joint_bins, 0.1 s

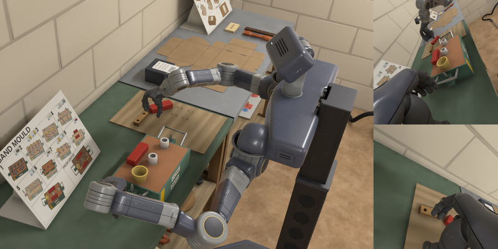R joints 19 78 -73 88 37 -100 76, 570 -75 988, 3 -1 -100, 94 -33 3, 50, tips 15 14 125, 24 79 126, 7 80 125, -10 40 66, -21 39 59. L joints 84 84 -62 61 121 -109 -79, 391 479 1062, 6 -17 -98, -35 92 -17, 62, tips 15 -8 125, 21 -85 126, 4 -85 126, -13 -86 122, -28 -87 109. Torso joints 553. Base. Camera -123 1276 2109, 29 -73 -61, -91 -42 7

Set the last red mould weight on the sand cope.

139 125 128 129 125 132 127 132 128 128 128 128 128 128 128 128 128 128 128 128 128 128 128 128 128 128 128 128 128 128 165 128 128 128 128 128 128 128 128 128 128 128 128 128 128 128 128 128 128 128
